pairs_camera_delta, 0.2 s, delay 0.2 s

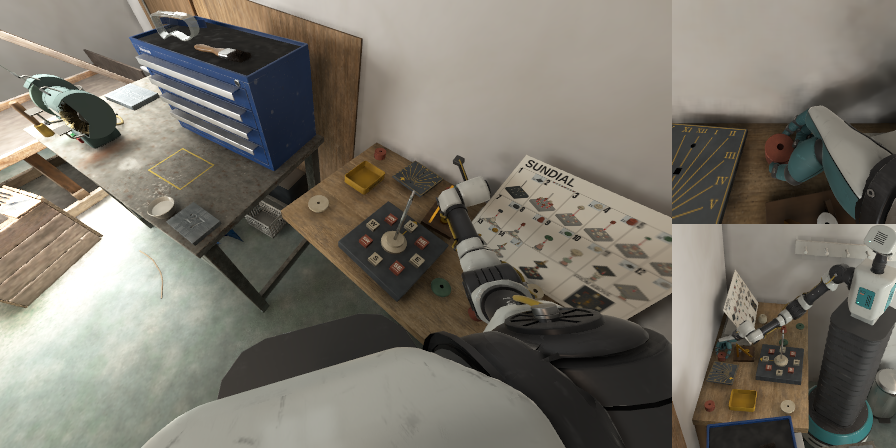R 440 -119 873, -21 11 97, 91 -34 24, 28, tips 15 17 124, 15 75 126, 6 44 72, -10 40 64, -21 39 57. Base. Camera 679, 0 -57 -82

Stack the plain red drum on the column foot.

position x=-2 y=-29 z=-44 grip=-15 thumb thumb_x=+1 thumb_y=+19 thumb_z=-4 index index_x=+2 index_y=-18 index_z=-4 middle middle_x=+0 middle_y=+0 middle_z=-5 ring ring_x=+0 ring_y=+0 ring_z=-4 little little_x=+1 little_y=+0 little_z=-3 | base forward=+0 left=+0 turn_left=+0.0
